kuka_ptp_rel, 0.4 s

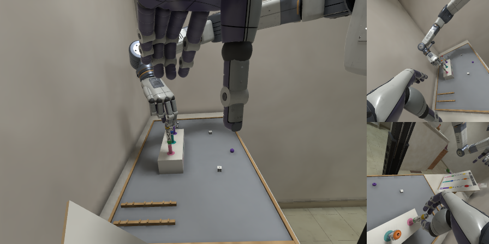R joints 82 35 -98 64 127 -82 -102, 564 -188 187, -1 1 -100, -56 83 1, 20, tips 15 30 124, 24 65 126, 6 64 125, -10 40 66, -21 39 60. L joints 42 49 -24 120 88 -75 -15, 479 151 363, 11 -23 -97, -40 88 -26, 96, tips 15 12 123, 21 -106 124, 4 -106 125, -13 -107 122, -28 -104 102. Torso joints 850. Base. Camera 493 349 408, 3 -92 -39, -100 -1 -7

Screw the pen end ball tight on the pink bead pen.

R: PTP_REL {A1 2.27, A2 -13.06, A3 -5.99, A4 -12.17, A5 -7.08, A6 -19.83, A7 -36.55}
R: GRIP(9.6)
R: SET_thumb({thumb_x -0.1, thumb_y 4.4, thumb_z 0.2})
R: SET_index({index_x 0.1, index_y -7.1, index_z 0.1})
R: SET_middle({middle_x 0.0, middle_y -6.9, middle_z 0.1})
L: PTP_REL {A1 0.04, A2 -0.05, A3 -0.06, A4 0.00, A5 -0.06, A6 -0.01, A7 0.05}
